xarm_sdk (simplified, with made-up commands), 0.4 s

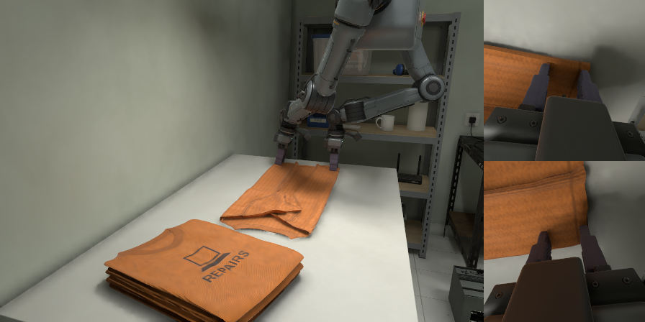R 183 -147 23, 0 0 -100, 15 -99 0, 43. L 407 -112 27, 21 3 -98, 15 -99 0, 42. Base. Camera -188 1382 459, 45 -86 -26, -89 -46 1
right.set_servo_cartesian([182.6, -147.5, 23.4, -180.0, -0.1, 8.4])
right.set_gripper_position(385)
left.set_servo_cartesian([407.4, -111.9, 26.8, -179.9, -12.2, 8.6])
left.set_gripper_position(377)
base.move(0.0, 0.0, 0.0)

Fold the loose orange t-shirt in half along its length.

right.set_servo_cartesian([182.8, -147.7, 18.5, -180.0, -0.1, 8.4])
left.set_servo_cartesian([407.4, -112.0, 21.4, -180.0, -12.2, 8.6])
